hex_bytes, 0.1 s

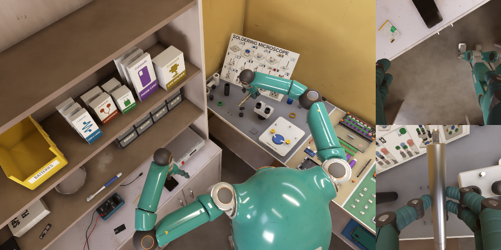R 248 1174 958, 23 91 33, 64 11 -76, 15, tips 0 -16 144, 12 16 144, -12 16 146. L -178 1145 452, 0 100 0, 98 0 19, 126, tips 0 75 145, 12 -74 147, -12 -74 147. Base. Camera 1350, -8 84 54, 100 9 0

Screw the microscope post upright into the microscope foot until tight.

8CF8D47437B0986833FF2800800800800800800800800800800800800800800800000800800800800800800800800800800800800
